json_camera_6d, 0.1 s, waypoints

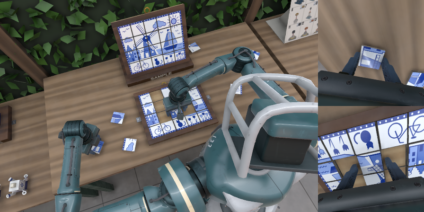R 79 23 911, 4 44 90, -95 30 -10, 69. L -279 173 867, 4 44 90, 29 -86 41, 54. Base. Camera 864, -4 -44 -90
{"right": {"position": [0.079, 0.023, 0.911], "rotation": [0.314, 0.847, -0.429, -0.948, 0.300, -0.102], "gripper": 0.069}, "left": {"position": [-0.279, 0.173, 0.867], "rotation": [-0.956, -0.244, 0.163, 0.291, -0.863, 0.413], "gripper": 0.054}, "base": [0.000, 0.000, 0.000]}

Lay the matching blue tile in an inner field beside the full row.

{"right": {"position": [0.089, 0.016, 0.896], "rotation": [0.310, 0.851, -0.423, -0.950, 0.298, -0.096], "gripper": 0.069}, "left": {"position": [-0.270, 0.152, 0.847], "rotation": [-0.953, -0.254, 0.165, 0.300, -0.864, 0.403], "gripper": 0.046}, "base": [0.000, 0.000, 0.000]}
